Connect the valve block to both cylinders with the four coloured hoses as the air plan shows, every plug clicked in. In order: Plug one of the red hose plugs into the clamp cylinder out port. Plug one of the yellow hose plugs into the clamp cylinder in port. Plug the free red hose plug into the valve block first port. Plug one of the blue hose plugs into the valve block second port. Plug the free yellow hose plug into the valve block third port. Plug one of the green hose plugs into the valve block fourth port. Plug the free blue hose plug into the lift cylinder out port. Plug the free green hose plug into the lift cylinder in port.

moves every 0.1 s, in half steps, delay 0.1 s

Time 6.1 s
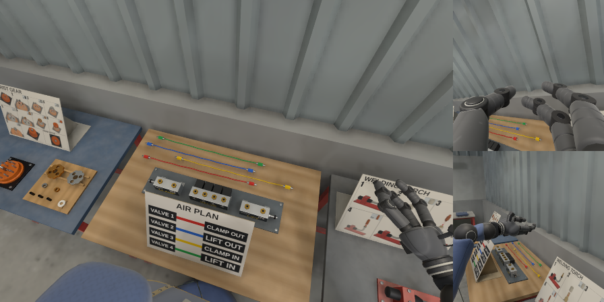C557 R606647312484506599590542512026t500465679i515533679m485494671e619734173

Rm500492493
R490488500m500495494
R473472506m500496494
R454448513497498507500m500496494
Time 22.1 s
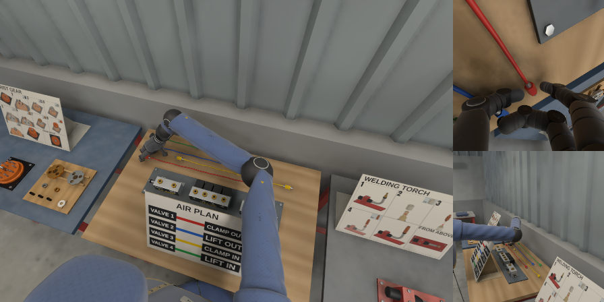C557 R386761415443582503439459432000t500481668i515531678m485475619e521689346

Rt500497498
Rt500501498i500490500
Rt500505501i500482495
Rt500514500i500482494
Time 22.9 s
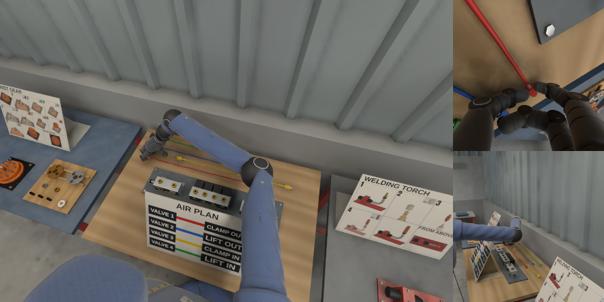C557 R386762415443582503439459432000t500490668i515519676m485475619e521689346

Rt500521489
Rt500521489
Rt500521488
Rt500521488
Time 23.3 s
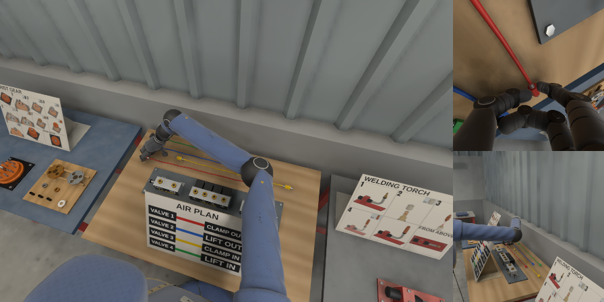C557 R386762415443582503439459432000t500496669i515524677m485475619e521689346

hold
hold
hold
R501476498506494499500
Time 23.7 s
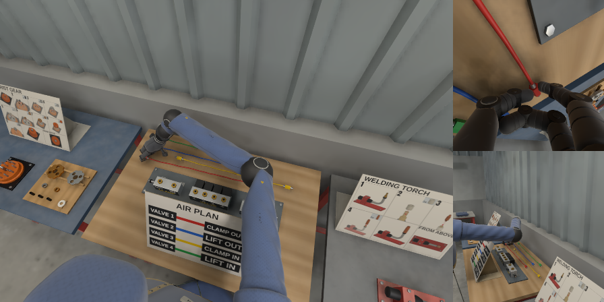C557 R386762415443582503439459432000t500498669i515526678m485475619e521689346

R503454497516486498500
R508440492531470499500e536454506
R515444484543458498500
R520448481549452497500
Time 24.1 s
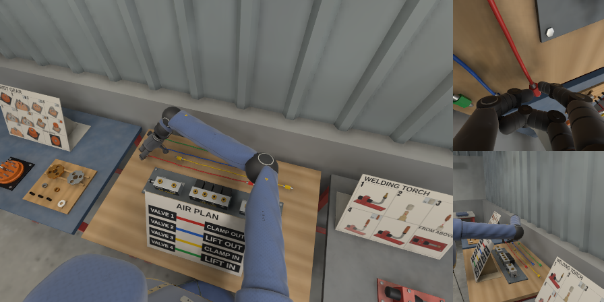C557 R387753414443582507450472418000t500498669i515526678m485475619e525684347

R521458477549450497500
R521464475549450497500
R519468475548450495500
R516470474548450493500
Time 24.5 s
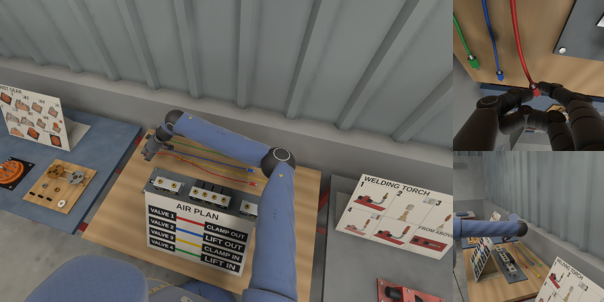C557 R392744410441579516483507402000t500498669i515526678m485475619e538674347

R514470474550452493500
R514472470550452493500
R514472470550452493500
R513474466549452491500e539454491
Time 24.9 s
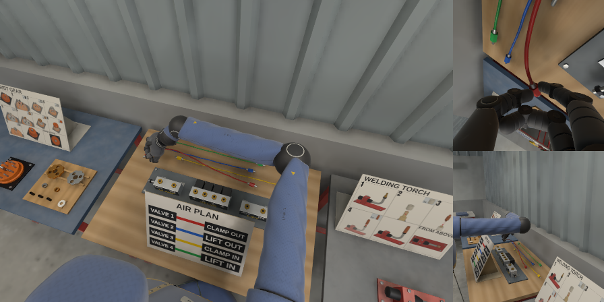C557 R395738404439576523519542411000t500498669i515526678m485475619e548665346

R513476466549452489500
R514476462551452488500
R514478462551454488500
R515478458551454488500
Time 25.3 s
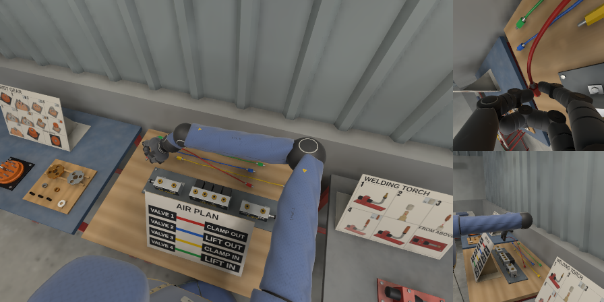C557 R398733397436571529549567445000t500498669i515526678m485475619e556655343

R517478457551454488500
R518482453553454488500
R518484453552456486500
R521486448552456486500e539470481
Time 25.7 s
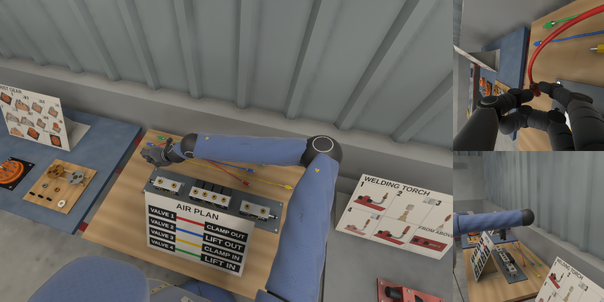C557 R402729388432565533567574492000t500498669i515526678m485475619e565648340

R524486445554456485500
R527488440554458485500
R531496437554460483500
R535506437550462484500
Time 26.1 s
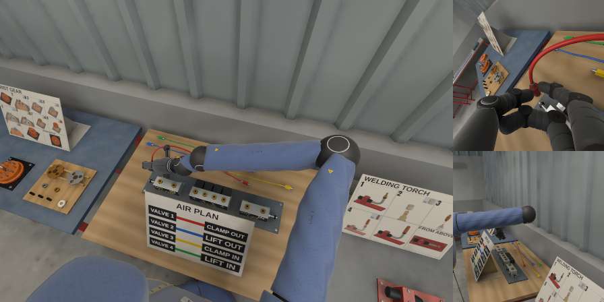C557 R408727376428559536570559541000t500498669i515526678m485475619e573642336

R533516441544468488500
R523530460527480492500e537526481
R510536479511490495500e519526492
R501526494504496499500e509526496
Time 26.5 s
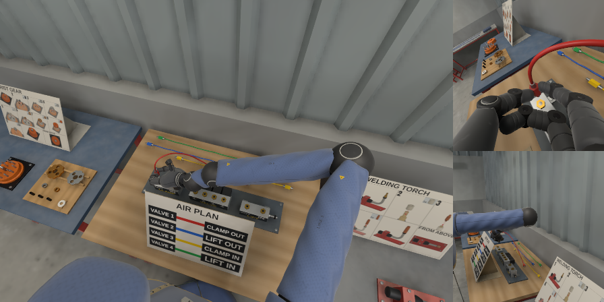C557 R415731366426555538563539567000t500499669i515526678m485475619e582644331

R499514496e507518496
R500504498
hold
hold
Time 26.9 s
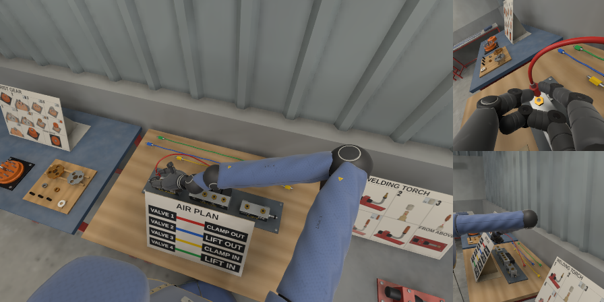C557 R415734366425555538563539568000t500498669i515526678m485475619e583647331

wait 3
R496498499
R494498499
hold
hold
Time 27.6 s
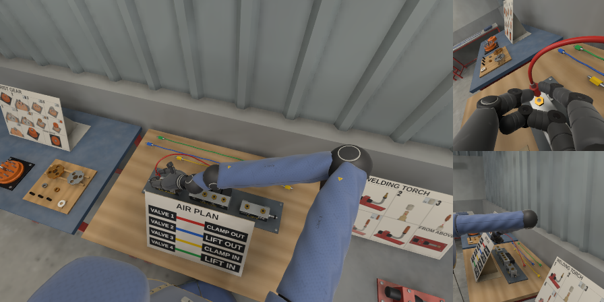C557 R415734366425555538563539568000t500498669i515526678m485475619e582647331

hold
R497506497502500500500
R494514493503500497500
R494518493503500497500
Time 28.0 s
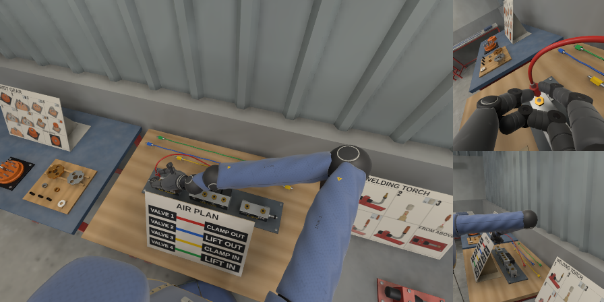C557 R415735366425555538563538568000t500498669i515526678m485475619e582648331

R494518493504500499500
R495518495
R497516497
R498514499
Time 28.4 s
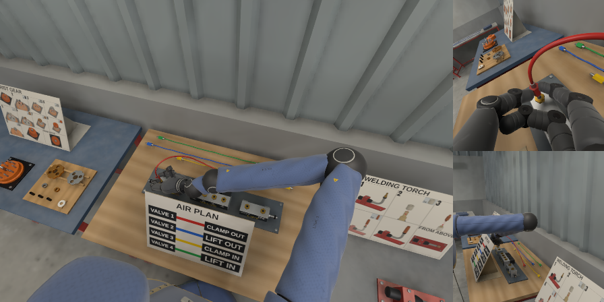C557 R414739365426555539563536569000t500498669i515526678m485475619e581652332

R498512499
R498510499
R498508499
hold
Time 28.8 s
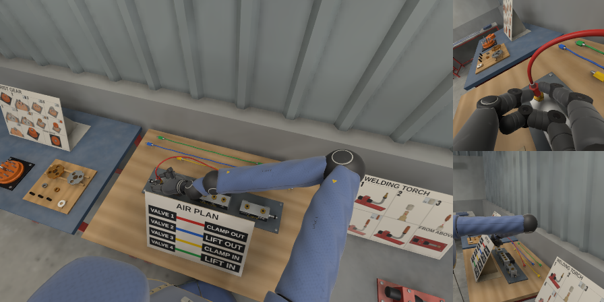C557 R414742365426554539563536569000t500498669i515526678m485475619e581654332

hold
hold
R498510500
R498514500
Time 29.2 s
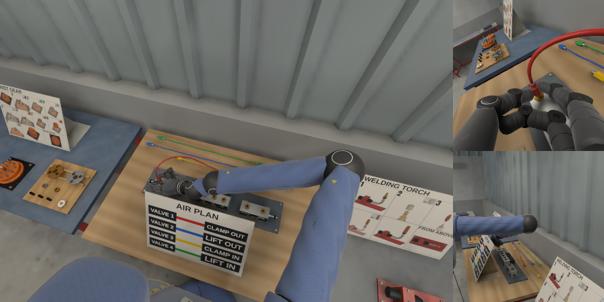C557 R414742365426554539563536569000t500498669i515526678m485475619e581655332

R498514499
R498516499
R498518499
R496520499
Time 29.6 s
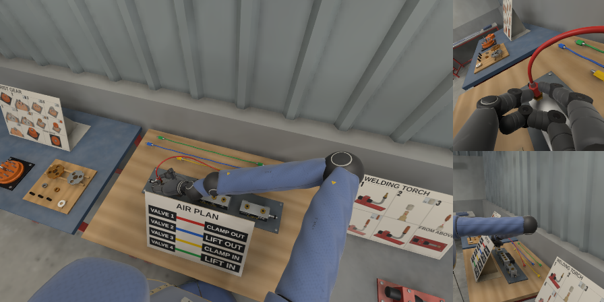C557 R414743365426554540563536569000t500498669i515526677m485475619e581657331

R496520499
R496518499
hold
hold
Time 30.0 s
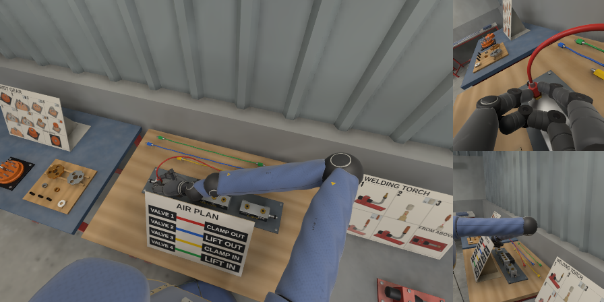C557 R414745365426554540563536569000t500497670i515525677m485475619e581658331

R496506499e499492502
R496500499
R495496497
R495494497
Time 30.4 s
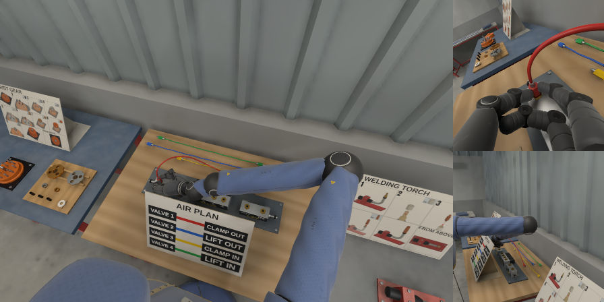C557 R414745365426554540563536569000t500498670i515525677m485475619e581657332

R495494497
hold
hold
Rt500483505i500510500
Rt500488501i500512500
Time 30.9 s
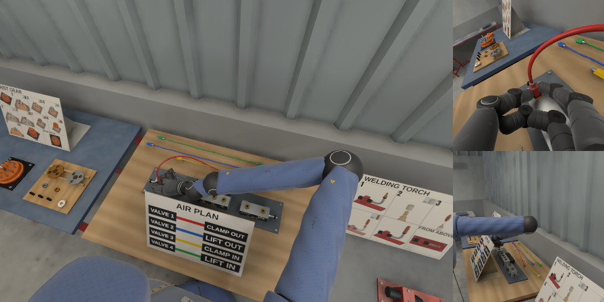C557 R414744365426555539563536569000t500498670i515525677m485475619e581656332

Ri500512500
Rt500489500
Rt500489499i500498500
Rt500493499i500495501
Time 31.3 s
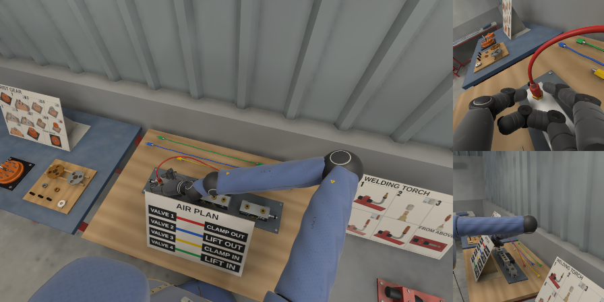C557 R414744365426555539563536569000t500485671i515537677m485475619e581656332

Rt500498498i500494501
Rt500501498
hold
Rt500501499
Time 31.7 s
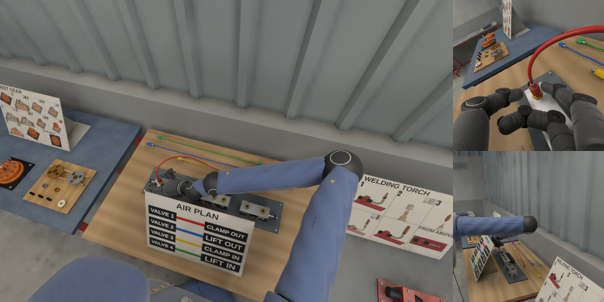C557 R414744365426555539563536569001t500479669i515531678m485475619e581656332

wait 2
R515480494496502501500
R533460492486506503500
R535436502469518509500
R524422515454528515500e526432480
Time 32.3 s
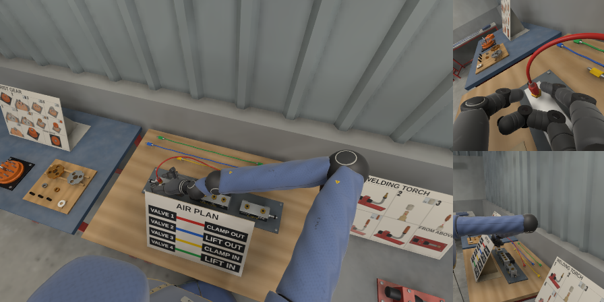C557 R418740364426555538564540566001t500480668i515531678m485475619e585652329

R510418526446532517500e509428488
R499424533444532515500
R495432538444534513500
R497438542445536513500
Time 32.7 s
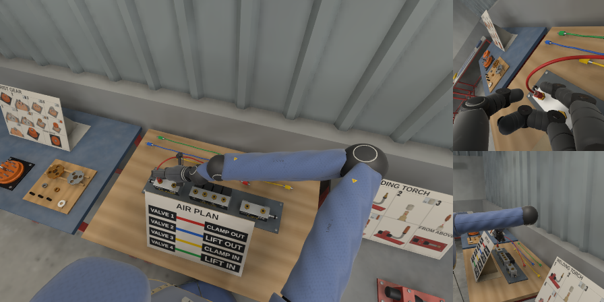C557 R421724369427560533568566532001t500480668i515531678m485475619e587639327

R500446543445538513500
R501454547445538511500e489476505
R502464553447538510500e483484508
R505472556448540508500
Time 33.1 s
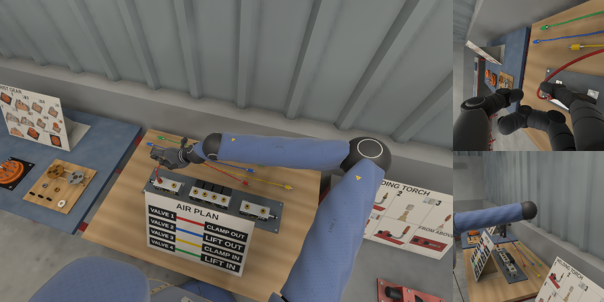C557 R422713378429566527564575484001t500480668i515531678m485475619e585632327

R506484554448542508500
R508488553450542507500
R508498553450542507500
R508504552450544505500
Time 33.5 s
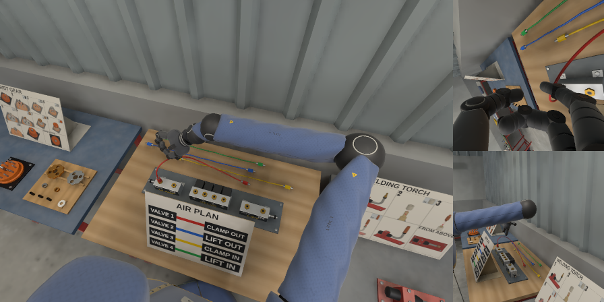C557 R424710390432571521547564439001t500480668i515531678m485475619e581632330

R509514547450544505500
R506518544454544505500e477522516
R507528539453546503500e474530518
R508534533453546501500e477536518
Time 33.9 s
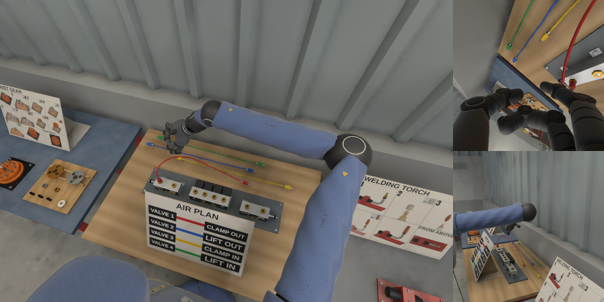C557 R426712400435574516520537409001t500480668i515531678m485475619e577637333

R507542529453546503500
R506548525455548502500
R507550521455548500500
R506554517455548500500
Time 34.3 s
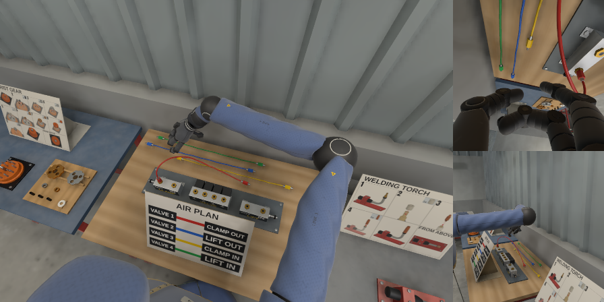C557 R428721407438578511486503401001t500480668i515531678m485475619e572646336

R504560516455548500500
R505568513456548498500
R505572513460544497500
R503570512467538498500e475550508
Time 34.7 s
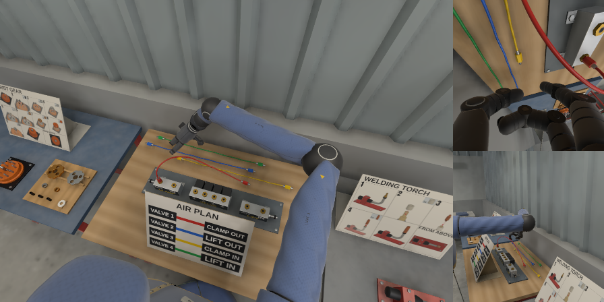C557 R430734411441580505453471416001t500480668i515531678m485475619e567658339

R501560506481524498500
R500544502
R498526500
R498512499
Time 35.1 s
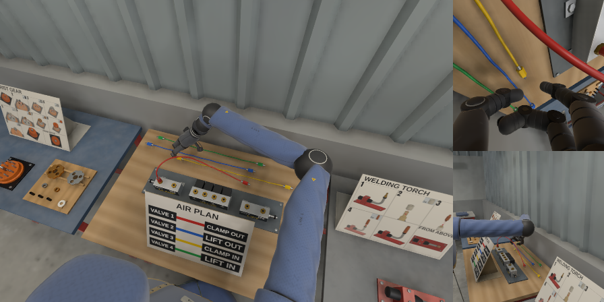C557 R431748413442581503439459432001t500480668i515531678m485475619e564667340

R498504499
R498500499500500500500
hold
hold
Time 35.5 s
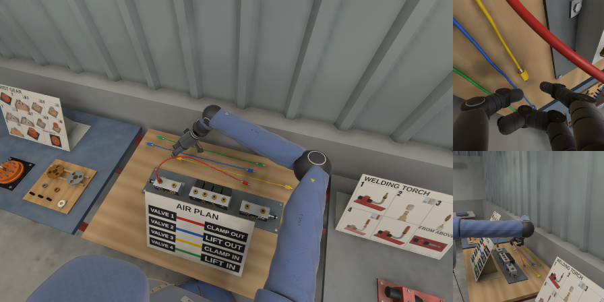C557 R431749413442581503439459432001t500480668i515531678m485475619e564668340

R498510499
R498522499
R496532499500502498500
R496532499
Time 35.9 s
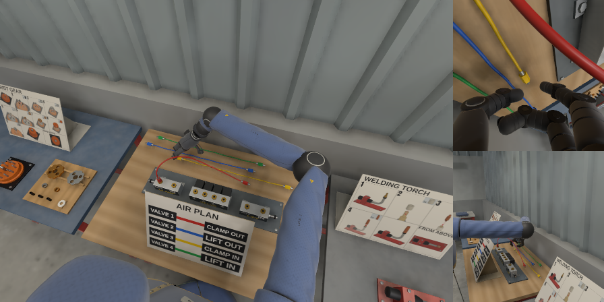C557 R431753413442581503439459432001t500480668i515531678m485475619e564669340

R497534497
R497532497
R498524499
R498514499
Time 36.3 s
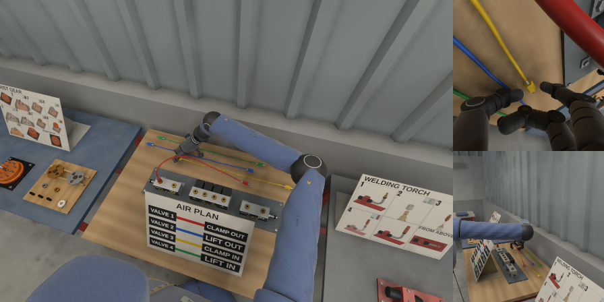C557 R430760413443582503438459433001t500480668i515531678m485475619e563674339

hold
Rt500499501
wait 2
Rt500515498i500490501
Rt500517497i500483495
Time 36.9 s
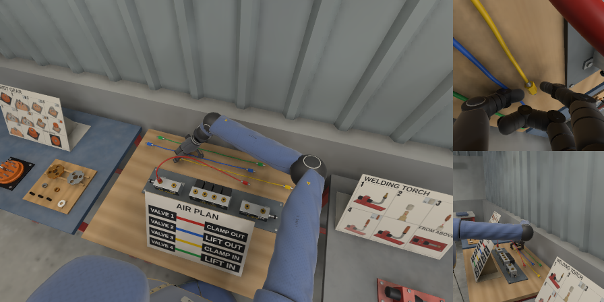C557 R431761413443582504438460433000t500481668i515531678m485475619e562674339

Rt500517496i500482494
Rt500517493i500482493
Rt500520489i500482493
Rt500520488i500482493
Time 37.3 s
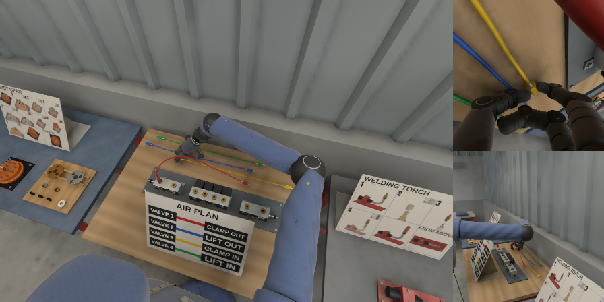C557 R431762413443582503438459433000t500494667i515523677m485475619e562675339

Rt500520488
Rt500520488
Rt500520487
Rt500520487
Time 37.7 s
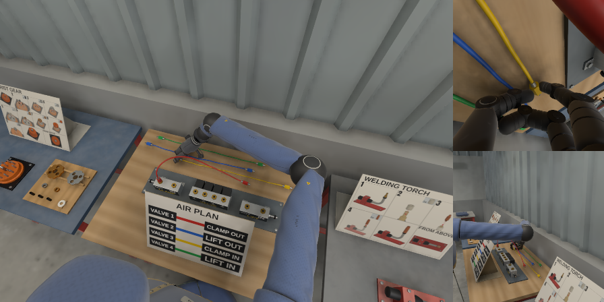C557 R430761413443582503438459433000t500499667i515528678m485475619e563675339

hold
hold
R498470500502498500500
R496438501508492498500e501458506
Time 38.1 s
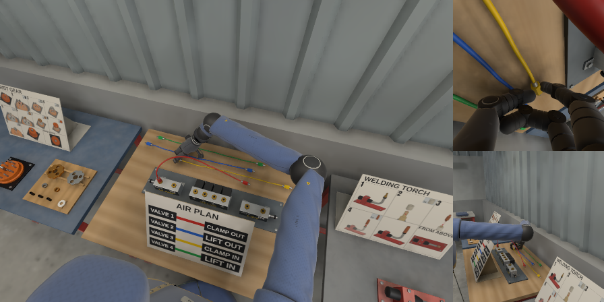C557 R431761413443582503438459433000t500502667i515530678m485476619e563675339

R495406505522476499500e509428504
R492388508537458500500
R493384512545450498500
R492394510547448497500
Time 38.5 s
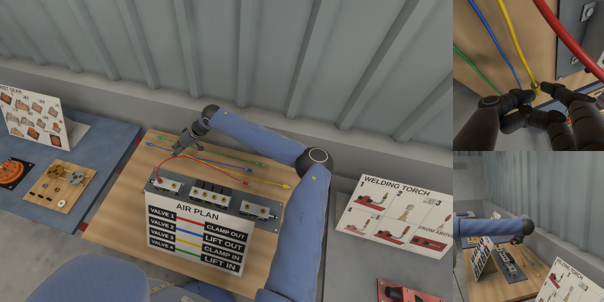C557 R430744414442581506451471418000t500502667i515530678m485476619e565661340

R491402506547448497500
R493408504547448497500
R492410500547448497500e510428489
R493414496547448497500e511430487
